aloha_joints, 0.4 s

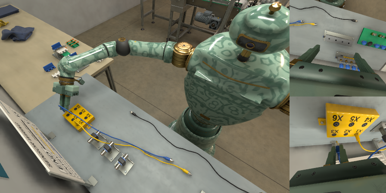R joints 102 72 -87 58 136 -66 -26, 633 -579 950, 65 25 -72, -35 94 1, 12. L joints 136 37 -99 83 162 -131 95, 539 221 1113, 0 0 -100, 0 100 0, 110. Torso joints 222. Base. Camera 682 -21 1531, -47 -38 -79, -61 79 -2
[2.376, 0.642, -1.726, 1.444, 2.835, -2.288, 1.654, 1.00, 1.773, 1.259, -1.517, 1.004, 2.373, -1.155, -0.446, 0.11, 0.222, 0.000, 0.000, 0.000]

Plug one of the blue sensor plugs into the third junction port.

[2.376, 0.642, -1.726, 1.444, 2.836, -2.289, 1.654, 1.00, 1.756, 1.247, -1.510, 0.972, 2.394, -1.146, -0.470, 0.00, 0.222, 0.000, 0.000, 0.000]
